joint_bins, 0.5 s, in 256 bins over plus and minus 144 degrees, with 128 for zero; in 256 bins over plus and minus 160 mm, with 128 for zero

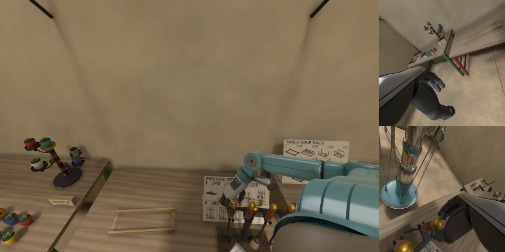R joints -33 66 7 101 90 -58 -74, 243 -444 1082, -7 -18 -98, 35 92 -20, 35, tips 15 22 124, 21 71 125, 4 72 125. L joints -63 33 12 104 48 -8 -13, 95 420 983, 0 0 -100, -100 0 0, 49, tips 15 -15 124, 21 -79 126, 4 -79 125. Torso joints 627. Base. Head -41 33. Camera 80 -58 1705, 64 -55 -54, -65 -76 0

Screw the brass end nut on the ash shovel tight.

151 127 108 123 123 106 88 93 128 128 128 128 128 128 128 128 128 128 128 128 128 128 128 128 131 128 128 128 128 128 128 128 128 128 128 128 128 128 128 128
